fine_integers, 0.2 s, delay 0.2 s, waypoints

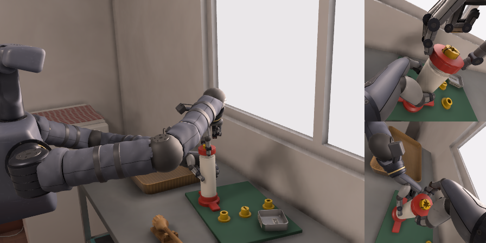R 637 -83 216, 0 0 -100, 37 93 0, 53, tips 15 11 124, 24 79 125, 6 79 125, -10 43 56, -22 42 51. L 639 -86 116, 15 -85 -50, -99 -17 0, 44, tips 16 -14 124, 24 -72 125, 7 -75 125, -10 -43 56, -22 -42 51. Base. Camera 12 -1266 725, 40 87 -29, 90 -43 -5
63679,-8257,21593,5933,30820,-43,5293,1519,1094,12442,2384,7910,12524,641,7864,12528,-1028,4281,5590,-2193,4161,5105,63912,-8638,11623,17408,-14637,10069,4382,1559,-1430,12418,2437,-7162,12530,697,-7462,12505,-987,-4267,5556,-2193,-4195,5091,0,0,0

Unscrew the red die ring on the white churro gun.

63561,-8252,21590,-4469,31110,-39,3850,1643,3185,12148,2276,6688,12346,639,6633,12231,-1047,4288,5577,-2123,4073,5181,64072,-8548,11276,17430,-14664,10095,2917,1948,-6116,10644,2085,-5047,11831,622,-5285,11857,-998,-4290,5524,-2158,-4194,5093,5,1,4
